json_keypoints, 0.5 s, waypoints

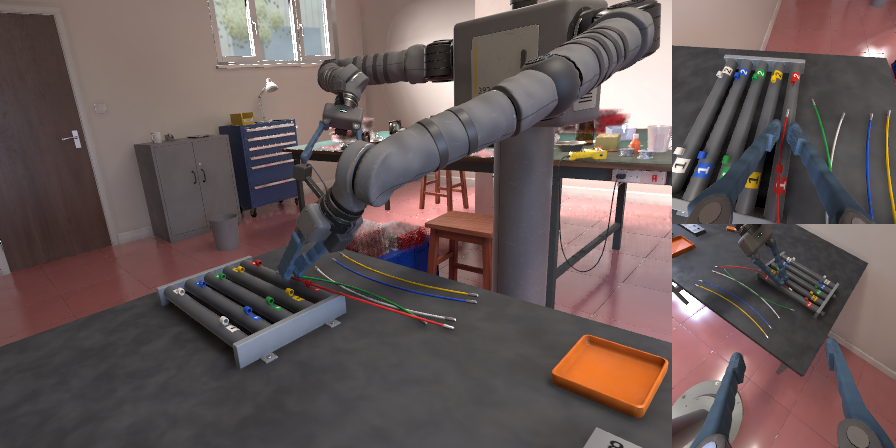R 512 -178 191, 58 37 -73, 73 -64 25, 124. L 762 25 56, 22 -67 -71, -97 -15 -17, 11. Camera 1086 655 339, -54 -79 -28, -81 58 -9
{"right": {"points": [443.3, -222.5, 278.8, 460.2, -132.0, 173.5, 564.6, -224.3, 209.1]}, "left": {"points": [734.8, 105.0, 141.4, 746.7, 22.7, 53.5, 776.8, 27.3, 58.7]}}

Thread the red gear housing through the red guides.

{"right": {"points": [443.3, -222.6, 278.7, 460.2, -132.0, 173.5, 564.6, -224.3, 209.1]}, "left": {"points": [734.0, 124.1, 139.6, 740.7, 40.8, 51.5, 777.4, 46.3, 57.1]}}
